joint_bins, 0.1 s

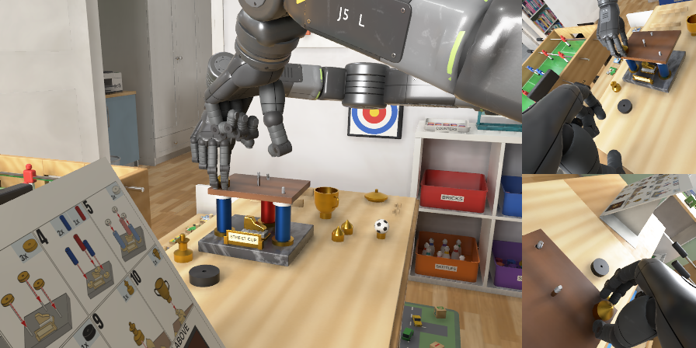R joints 96 38 -78 45 117 -85 -74, 631 -292 883, 0 0 -100, 16 99 0, 29, tips 16 25 124, 24 69 125, 6 69 125, -10 40 66, -21 39 59. L joints 105 26 -75 76 104 -72 -7, 569 25 1000, -12 -7 -99, -49 87 0, 28, tips 16 -17 107, 16 -76 108, 6 -44 74, -10 -40 66, -21 -39 60. Torso joints 189. Base. Camera 596 604 1125, -4 -97 -25, -100 5 0

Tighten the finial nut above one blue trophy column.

128 127 128 126 128 127 127 76 128 128 128 128 128 128 128 128 128 128 128 128 128 128 128 128 128 128 128 128 128 128 73 128 128 128 128 128 128 128 128 128 128 128 128 128 128 128 128 128 128 128
